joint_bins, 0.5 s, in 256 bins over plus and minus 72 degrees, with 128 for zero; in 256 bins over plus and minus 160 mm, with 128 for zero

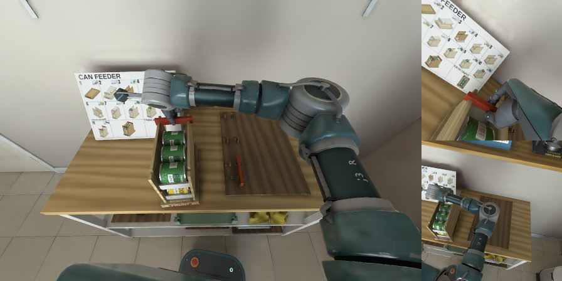R joints 90 0 -90 91 53 -84 83, 518 215 1045, 2 1 -100, 98 20 2, 10, tips 13 32 124, 18 56 126, 7 57 124, -10 43 56, -22 42 51. Torso joints 735. Base. Head 9 52. Camera 129 12 1449, 61 10 -79, 16 -99 0

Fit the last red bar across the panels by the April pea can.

132 137 135 136 135 131 113 71 129 123 128 132 136 128 127 135 129 128 127 134 128 127 132 128 128 128 128 128 128
